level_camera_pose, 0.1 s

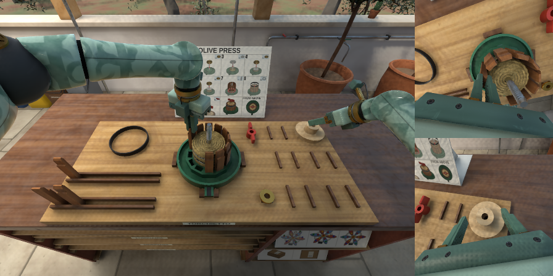R 421 439 487, -25 77 60, 92 0 38, 75. L -49 390 396, 0 100 0, 87 0 -49, 8. Base. Head 0 48. Camera 553, 0 74 67, 100 0 0
R605610372475577560592500538075 L488597349500600500587500451008 B500500500 E500500

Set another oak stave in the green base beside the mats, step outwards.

L488598349500600500587500451000
